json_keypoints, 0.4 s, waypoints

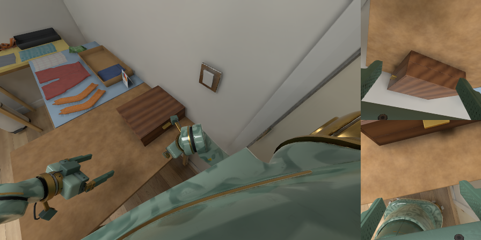R 305 -108 127, 39 11 -91, 28 -96 0, 110. L 348 185 159, 36 -54 -76, 83 55 0, 110. Base. Camera 109 -32 619, 51 -25 -82, -45 -89 0
{"right": {"points": [258.1, -121.0, 236.9, 287.1, -45.4, 127.0, 323.7, -170.0, 127.7]}, "left": {"points": [304.2, 249.4, 251.0, 401.6, 220.9, 159.8, 293.4, 149.0, 159.2]}, "base": [0.0, 0.0, 0.000]}

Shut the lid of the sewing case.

{"right": {"points": [260.2, -121.0, 236.3, 289.0, -45.4, 126.4, 325.5, -170.0, 127.0]}, "left": {"points": [306.4, 249.2, 250.4, 403.7, 220.7, 159.0, 295.4, 148.7, 158.7]}, "base": [-25.6, 0.0, 0.000]}
